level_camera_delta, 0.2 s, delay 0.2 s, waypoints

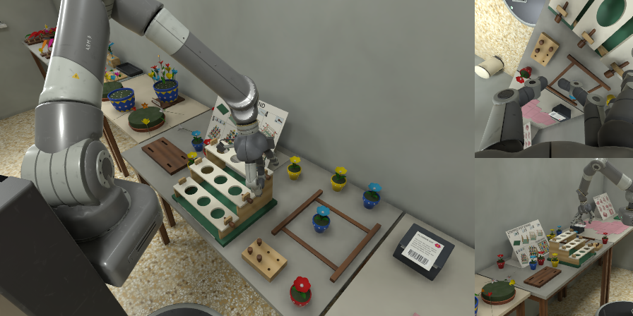R 30 605 608, 15 96 -25, 27 20 94, 19, tips 0 -24 175, 30 123 158, 0 18 176, -30 124 158. Base. Camera 856, -4 63 78, 100 6 0

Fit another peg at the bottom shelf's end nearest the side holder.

R493518465497523490509t500497501i500502499m500507502r500501499 B500500500
